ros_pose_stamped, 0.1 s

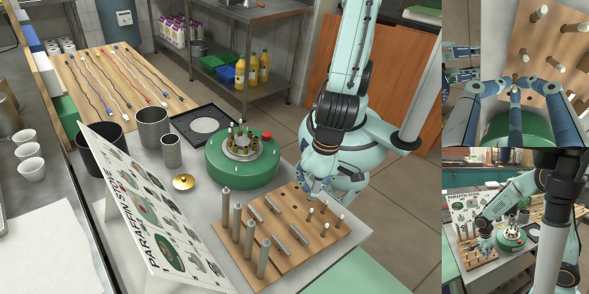R 310 193 57, -1 -1 -100, 95 -31 0, 10, tips 0 -14 145, 11 6 145, -11 6 145. Base. Camera 789 478 627, -43 -64 -64, -83 56 0
pose: {position: {x: 0.3099, y: 0.1933, z: 0.0571}, orientation: {x: 0.809, y: 0.587, z: -0.004, w: 0.001}}
gripper: {position: 0.0102}
thumb: {thumb_x: 0.0000, thumb_y: -0.0145, thumb_z: 0.1449}
index: {index_x: 0.0110, index_y: 0.0063, index_z: 0.1445}
middle: {middle_x: -0.0105, middle_y: 0.0061, middle_z: 0.1447}
base: {forward: 0.0000, left: 0.0000, turn_left: 0.000}

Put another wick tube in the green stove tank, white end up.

pose: {position: {x: 0.3098, y: 0.1933, z: 0.0572}, orientation: {x: 0.809, y: 0.587, z: -0.004, w: 0.001}}
gripper: {position: 0.0000}
thumb: {thumb_x: 0.0000, thumb_y: -0.0065, thumb_z: 0.1419}
index: {index_x: 0.0010, index_y: 0.0003, index_z: 0.1395}
middle: {middle_x: -0.0005, middle_y: 0.0001, middle_z: 0.1397}
base: {forward: 0.0001, left: 0.0001, turn_left: 0.000}
